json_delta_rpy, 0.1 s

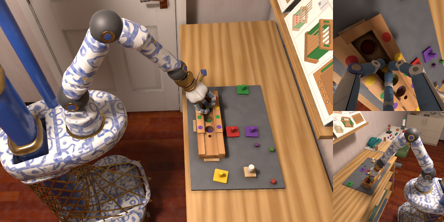R 563 -85 63, 47 -15 -87, 15 -96 25, 12, tips 0 -17 146, 7 4 144, -15 9 147. Base. Camera 203 -817 1093, 14 59 -79, 95 -31 -6

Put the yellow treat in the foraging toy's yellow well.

{"arm": {"grip": 0.12, "index": {"index_x": 1.1, "index_y": 1.1, "index_z": 0.0}}}
